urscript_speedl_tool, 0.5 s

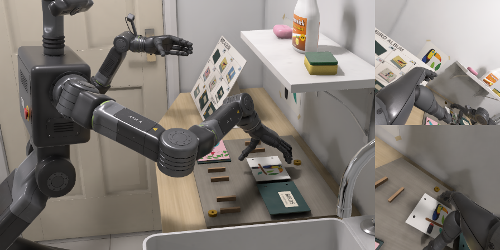R 217 729 1394, -8 99 10, 99 7 11, 96, tips 15 -25 115, 21 120 116, 4 120 117, -13 120 113, -28 117 92. L -55 462 1749, 57 18 -80, -82 9 -56, 96, tips 15 12 123, 21 -106 124, 4 -106 125, -13 -107 122, -28 -104 102. Base. Camera 1560, -1 40 92, 100 3 0

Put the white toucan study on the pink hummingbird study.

speedl(in_tool([-0.005, 0.001, 0.046, 0.00, 0.00, 0.00]), a=5) # right
rq_move(0) # right
set_thumb([0.000, 0.000, 0.000]) # right
set_index([0.000, 0.000, 0.000]) # right
set_middle([0.000, 0.000, 0.000]) # right
set_ring([0.000, 0.000, 0.000]) # right
set_little([0.000, 0.000, 0.000]) # right
speedl(in_tool([0.000, 0.000, 0.000, 0.00, 0.00, 0.00]), a=5) # left
rq_move(0) # left
set_thumb([0.000, 0.000, 0.000]) # left
set_index([0.000, 0.000, 0.000]) # left
set_middle([0.000, 0.000, 0.000]) # left
set_ring([0.000, 0.000, 0.000]) # left
set_little([0.000, 0.000, 0.000]) # left
set_base([0.000, 0.000, 0.000])
